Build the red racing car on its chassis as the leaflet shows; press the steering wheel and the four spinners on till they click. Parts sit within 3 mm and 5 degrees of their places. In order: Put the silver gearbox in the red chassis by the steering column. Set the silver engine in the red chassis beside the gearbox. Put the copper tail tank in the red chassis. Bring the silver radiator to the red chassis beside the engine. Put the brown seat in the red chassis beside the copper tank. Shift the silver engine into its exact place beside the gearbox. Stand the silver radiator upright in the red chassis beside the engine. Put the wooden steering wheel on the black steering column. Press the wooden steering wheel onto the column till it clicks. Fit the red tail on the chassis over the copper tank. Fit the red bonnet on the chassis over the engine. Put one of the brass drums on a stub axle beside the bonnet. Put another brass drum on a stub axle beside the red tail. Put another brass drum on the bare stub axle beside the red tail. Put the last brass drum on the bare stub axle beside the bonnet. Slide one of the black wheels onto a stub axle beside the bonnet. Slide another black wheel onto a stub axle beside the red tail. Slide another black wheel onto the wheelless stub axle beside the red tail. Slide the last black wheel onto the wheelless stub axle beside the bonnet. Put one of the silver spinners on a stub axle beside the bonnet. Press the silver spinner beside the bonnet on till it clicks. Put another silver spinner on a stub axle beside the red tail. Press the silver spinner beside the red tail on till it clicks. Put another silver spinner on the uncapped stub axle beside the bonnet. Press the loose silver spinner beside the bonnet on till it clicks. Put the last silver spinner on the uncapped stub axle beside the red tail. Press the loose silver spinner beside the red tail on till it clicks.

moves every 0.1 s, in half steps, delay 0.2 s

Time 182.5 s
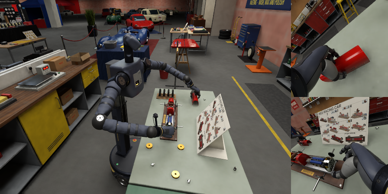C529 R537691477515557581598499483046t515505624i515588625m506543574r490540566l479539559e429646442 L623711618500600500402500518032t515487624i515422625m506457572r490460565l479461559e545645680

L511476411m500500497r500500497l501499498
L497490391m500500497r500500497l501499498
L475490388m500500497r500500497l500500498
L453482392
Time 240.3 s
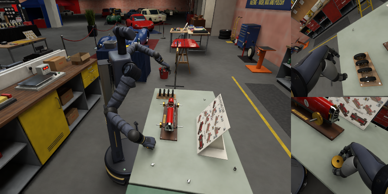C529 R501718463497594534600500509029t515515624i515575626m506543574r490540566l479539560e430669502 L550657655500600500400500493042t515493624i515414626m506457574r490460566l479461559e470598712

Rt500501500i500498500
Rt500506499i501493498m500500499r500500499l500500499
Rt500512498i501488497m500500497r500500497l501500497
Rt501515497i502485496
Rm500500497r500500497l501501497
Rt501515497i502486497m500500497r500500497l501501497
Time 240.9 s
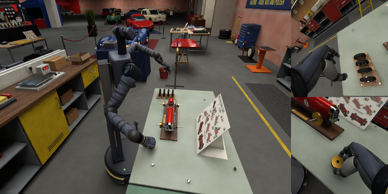C529 R501718463497594534600500509026t515517624i515572625m506543573r490540565l479539559e430670502 L550657655500600500400500493042t515493624i515414626m506457574r490460566l479461559e470598712

Rm500500497r500500497
Rm500500497r500500497l500500498
Ri501486497m500500497r500500497l500500498
R500498500 L499500496500502500500t500496500i500503500
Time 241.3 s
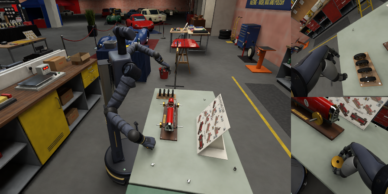C529 R501718463497594534600500509025t516517624i516571625m506543569r490540561l479540555e430669502 L550657655500600500400500493042t515493624i515414626m506457574r490460566l479461559e470598712

R500480500m500500497r500501498l500501498 L494502477504512499500t500497500
R501460502501496497500t500513498i501488498m500500497r500501498 L486502456510526499500t500491500i500508500m500500498r500500498l500500498
R507438513505486496500t500508499i501492499 L481502441514536497500t500499500i500501500m500499500r499500500l501500500
R513424529508476493500t500507499i501494499m500501499r499501499l500501499 L478504433515544495500t500492500i501507500m500500499r500500499l500500499
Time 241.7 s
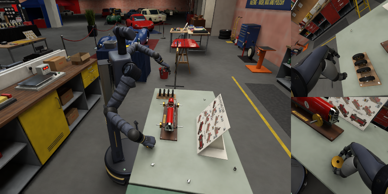C529 R501715463497594534600500509025t516517624i515572625m506543565r490540558l479540552e429669502 L549658652501600502400501500038t515490624i515416626m506457574r490460566l479461559e471598712

R522420556514466491500i501492499r499502500l500501500e506494476 L476506432514548493500t500502500i500498500m500500501r500500501l500500501
R530424578518458491500t500509499i501491498e515496471 L477506436514550491500t500502500
R536438593520450491500t500511499i501489498m500501500r500501499e512482457 L479504442515550488500m500500501
R538454601523448492500t501512499i502488498r500501499l500500499e522488456 L478504444513550489500
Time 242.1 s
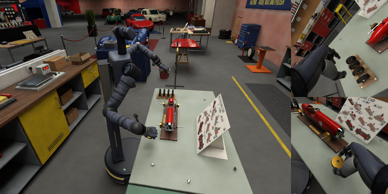C529 R505699472494591540595493529026t515517624i515572625m506544564r490542557l478541552e429667497 L544658638508599513406503534032t515485624i515420626m506456573r490460565l479461559e476597710

R540466600523448494500t501514498i502487497m500501499e543502461 L479504446512550487500
R542474600524448496500t502515498i502485497e550498450 L481504447510550486500
R542478600525448499500e561494444 L480506450510550486500
R540480598526448501500e575492441 L479504452507550485500
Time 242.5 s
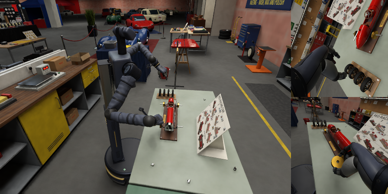C529 R512688495481585549576481562026t515518624i515572625m506545563r490543556l478542551e434665489 L540659626523596517426506567036t515488624i515418626m506456574r490460566l478461559e480597707

R542482600525450504500t501515497e593500452 L481502452505550483500
R543482601523450505500 L481506452505548483500
R543482603524448506500 L481506452502548482500
R544482605522448509500e638506487 L481506454500550483500
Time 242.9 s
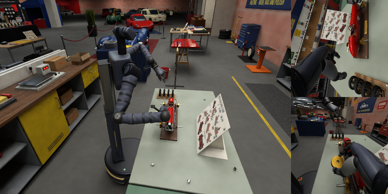C529 R520684517459575552547469582026t515518624i515572625m506545563r490543556l478542551e451664476 L537660614540591510458508590036t515488624i515418626m506456574r490460566l478461559e483596705

R546482611519450512500e646506505 L482504456498550482500
R546482615517452513500e650520544 L481504454498550482500
R546482617515454514500e646516564 L481506452496550482500
R544486616514460514500e636500570 L482508451494550483500
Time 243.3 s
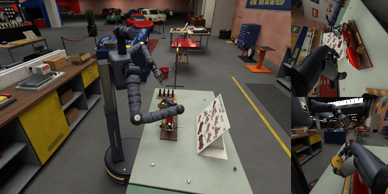C529 R529680540434563541515458589026t515518624i515572625m506545563r490543556l478542551e481667475 L533661603554584492496511599036t515489624i515418626m506456574r490460566l478461559e486596703

R538494599510470511500e608496570 L484510449492550484500
R530498576506478506500e579494561 L486510443491550486500
R516500543503490503500e544494533 L487512439491548486500
R505500513 L490516438491546486500
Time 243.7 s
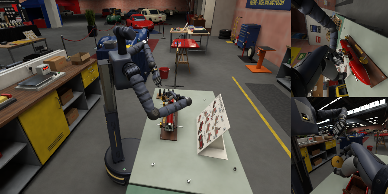C529 R537677562418552525494450586026t515518624i515572625m506545563r490543556l478542551e510668490 L529662591556576467536514592036t515489624i515418626m506456574r490460566l478461559e493591697

R500500500t501513498i501488497r500500499 L499522443490536491500
Rt501508499i501492498 L507524455492526494500
Rt501507499i501494499m500499501r500500501 L506518476497514497500
Rl501500501
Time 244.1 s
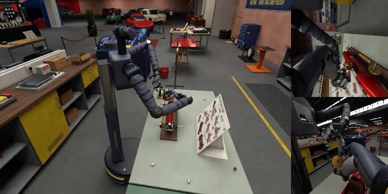C529 R538677565417551523492449586026t515518624i515572625m506545563r490543556l478542551e515668495 L528666577549568446563515576036t515489624i515418626m506456574r490460566l478461559e504588683

Rm500499502
Rt500507499i500493499
hold
hold
